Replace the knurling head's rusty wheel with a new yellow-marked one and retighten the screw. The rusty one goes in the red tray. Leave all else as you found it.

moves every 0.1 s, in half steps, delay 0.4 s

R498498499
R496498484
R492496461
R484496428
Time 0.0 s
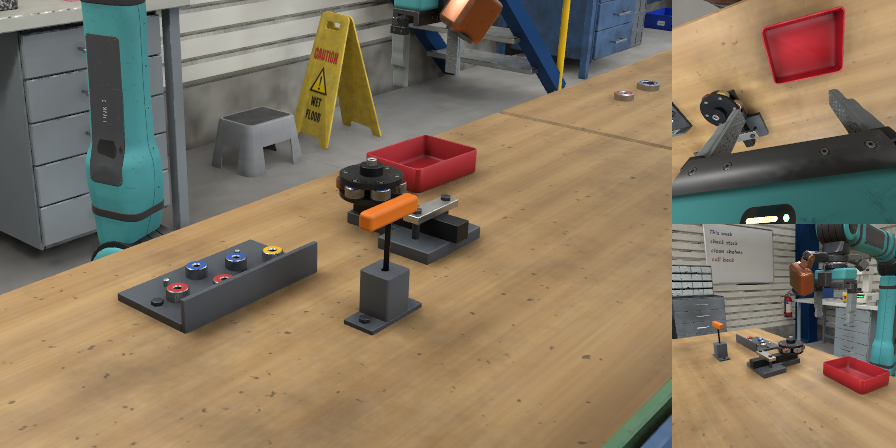C521 R532573582500600500568500573110

R479496399500498500500
R476496378
R474498369
R475496365498498499500
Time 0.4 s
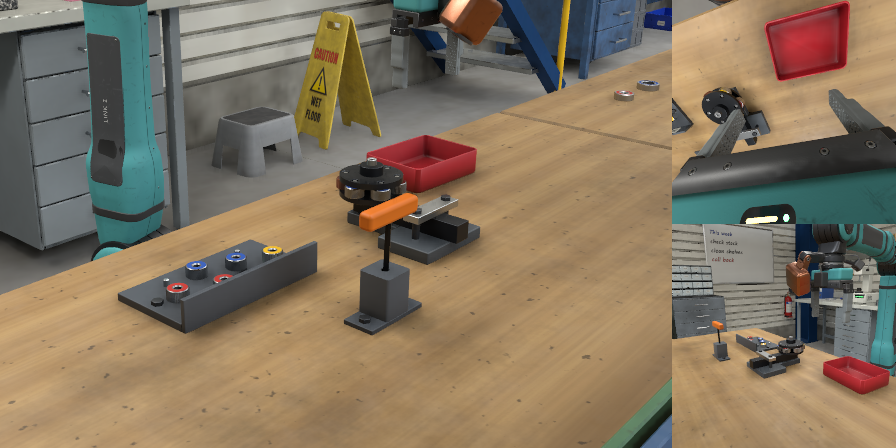C521 R532573578500600500568500573110

R473496367
R473496365498498499500
R473496365
R473496365500498500500
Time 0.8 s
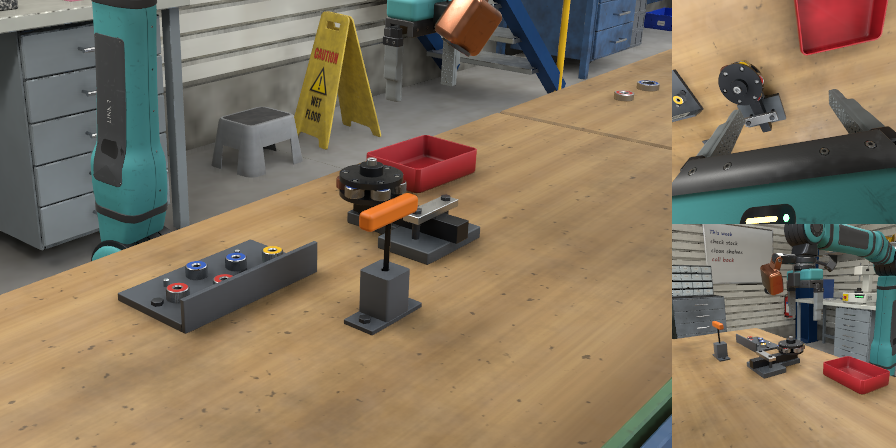C521 R528573558500600501568500574110

R473496365
R473496365
R475498365498498501500
R474498367
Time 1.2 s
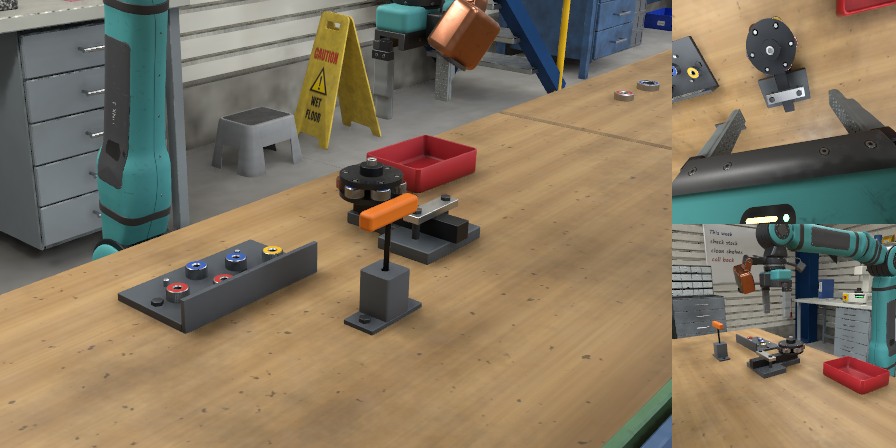C521 R524572535500600500567499574110

R474496367
R474496369500498500500
R475496372
R479498389500498500500
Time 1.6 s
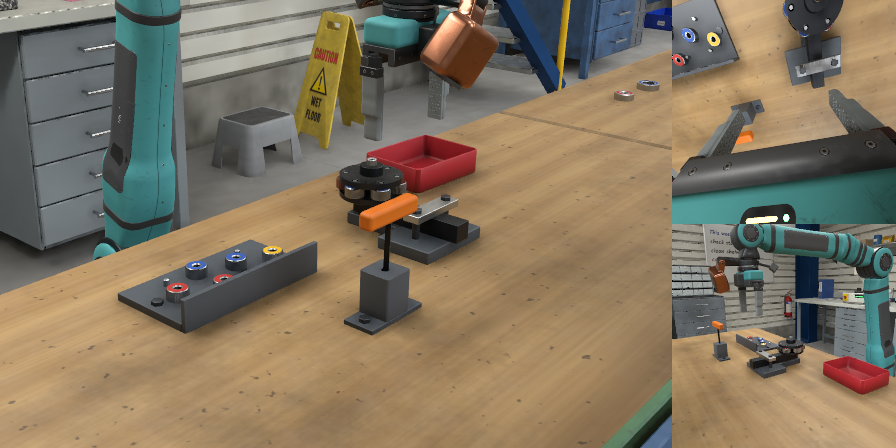C521 R520572513500600501566499575110

R484496411
R487496445
R492496473
hold
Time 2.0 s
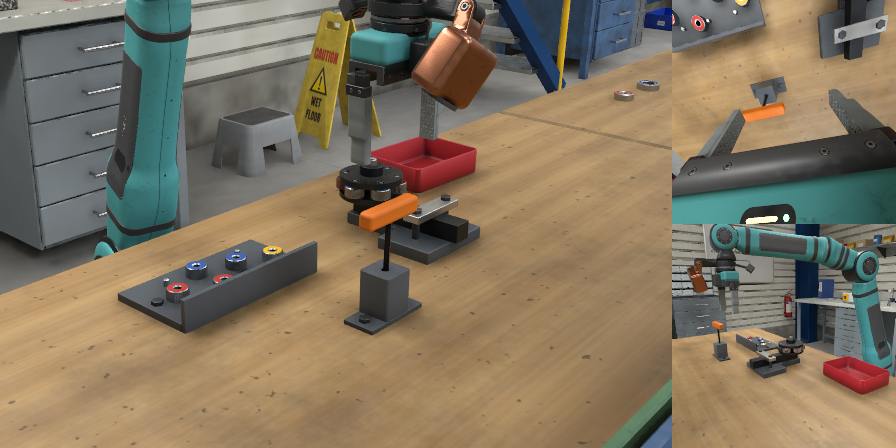C521 R516572493500600501565499576110

hold
hold
hold
hold
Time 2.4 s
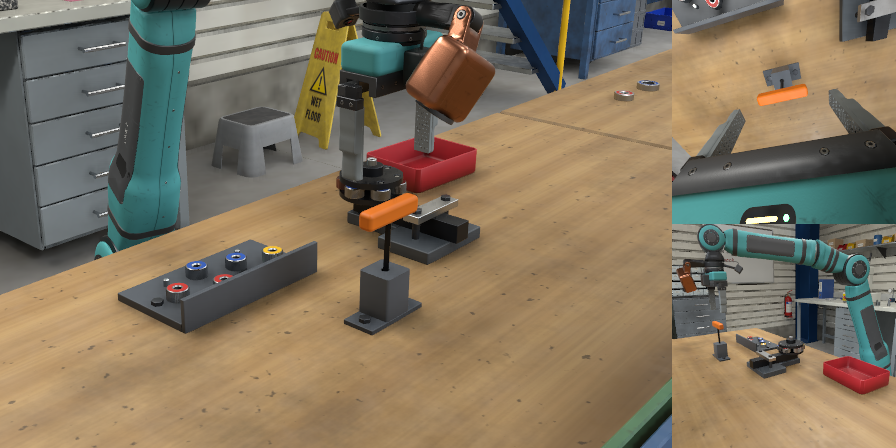C521 R514572481500600501565499576110

R501496504
R500494506
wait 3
R499498502
hold
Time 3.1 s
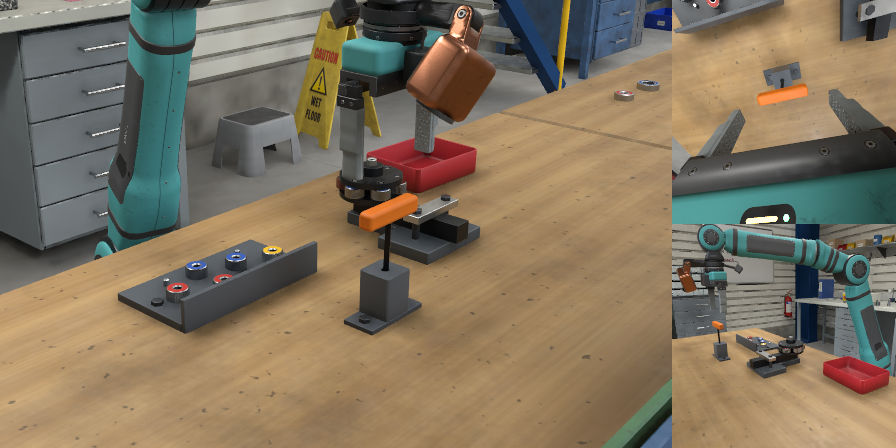C521 R514572481500600500565500576110

R499502502
R501520498
R499544496501500502495
R500570494
R500584494501498502493
R499580498
R498564501
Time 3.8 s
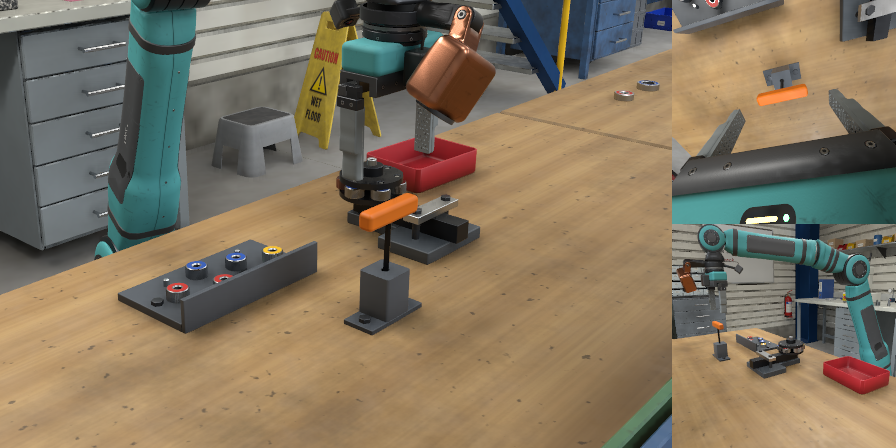C521 R514572481500600500565500576110

R499538504
R499516504
hold
R499498502500502500460
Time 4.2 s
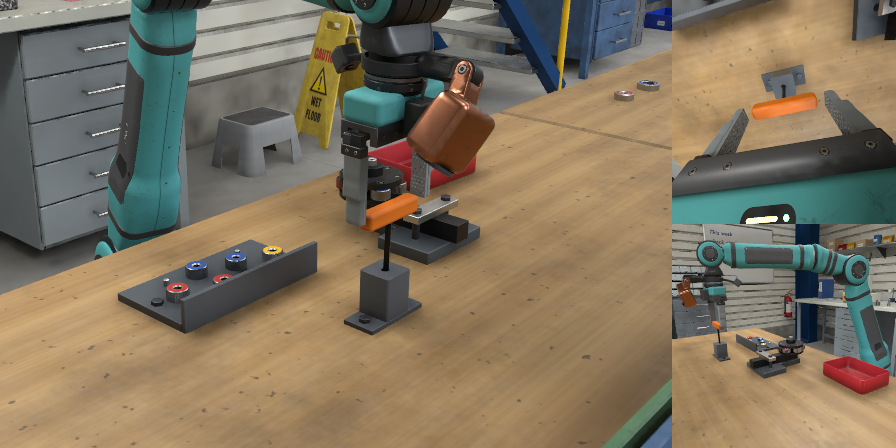C521 R514585479499600502565500576100

R499496502500502500460
R499496502500500500460
R499498502500500500490
R499498502500500500490
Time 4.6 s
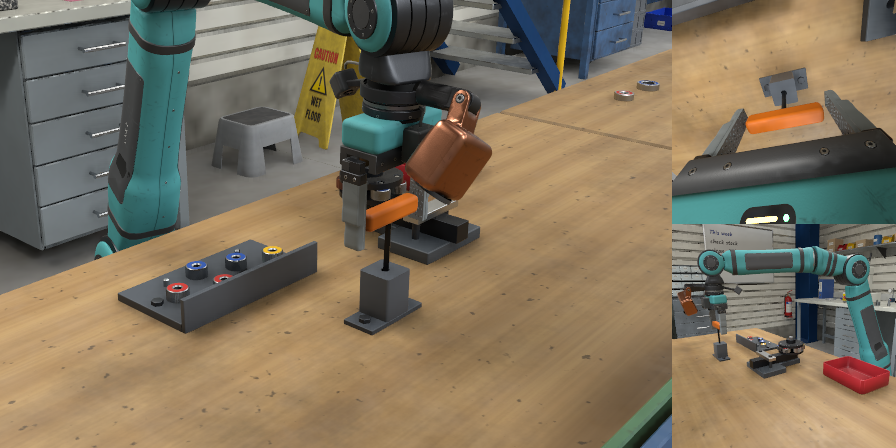C521 R514591480499600501564500576100

R499498502500500500490
hold
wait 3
R499472502
R501444502
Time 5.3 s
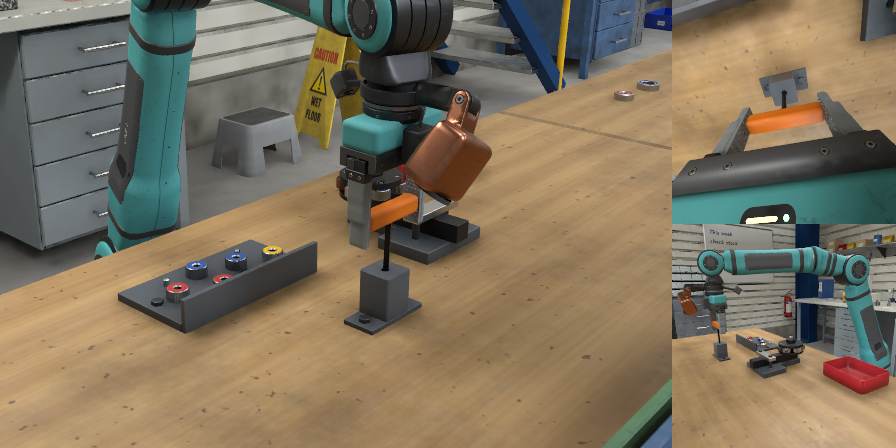C521 R514591480499600502565499576083

R501414502
R500400506498502499500
R499402527498512499500
R499414553500524500500
R499430582500536500500
R498446603498542499500
